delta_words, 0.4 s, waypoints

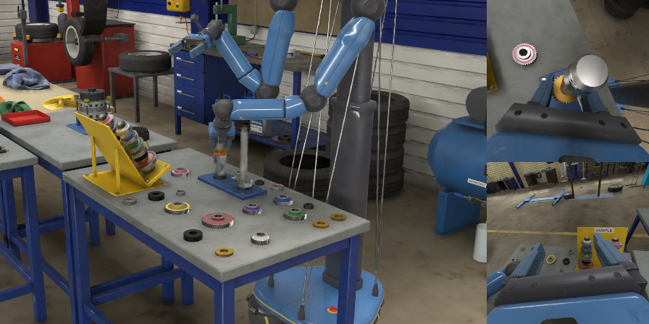R -229 322 2423, -54 31 -78, -82 0 57, 94. L -82 670 2361, -9 78 62, 99 0 14, 52. Base. Camera 815, 0 30 95, 100 -1 0

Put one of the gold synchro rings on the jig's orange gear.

R right 0 L down 2 tipaway 0 open 12 B501499500
